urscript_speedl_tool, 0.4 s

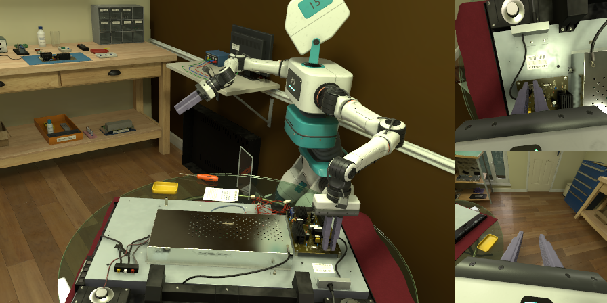R -174 620 1765, -78 58 -24, -28 1 96, 44. L 362 786 1064, 1 100 -4, -100 1 -4, 13. Base. Camera 888, 3 42 91, 100 -6 0

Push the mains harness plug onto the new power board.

speedl(in_tool([0.000, 0.000, 0.000, 0.00, 0.00, 0.00]), a=5) # right
rq_move(168) # right
speedl(in_tool([0.003, -0.001, -0.022, 0.00, 0.03, 0.00]), a=5) # left
rq_move(249) # left
set_base([0.000, 0.000, 0.000])
